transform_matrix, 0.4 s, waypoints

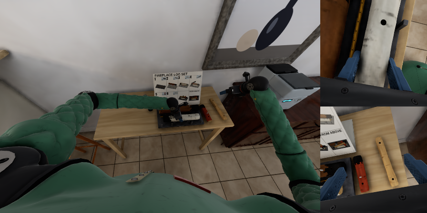R 762 -387 1044, 54 15 -83, 27 -96 0, 110. L 631 -80 842, 11 -41 -91, -97 -25 0, 49. Base. Head 9 52. Camera 138 9 1604, 60 10 -79, 16 -99 0
right matrix: 0.797 0.275 0.538 0.762 0.229 -0.961 0.152 -0.387 0.559 0.002 -0.829 1.044; gripper: 0.110
left matrix: 0.223 -0.969 0.109 0.631 -0.878 -0.248 -0.410 -0.080 0.424 -0.004 -0.906 0.842; gripper: 0.049
base: 0.000 0.000 0.000
head: 0.157 0.906

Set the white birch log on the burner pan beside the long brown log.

right matrix: 0.797 0.275 0.538 0.762 0.230 -0.961 0.151 -0.386 0.558 0.004 -0.830 1.044
left matrix: 0.227 -0.969 0.102 0.631 -0.879 -0.249 -0.407 -0.080 0.419 0.002 -0.908 0.838; gripper: 0.065
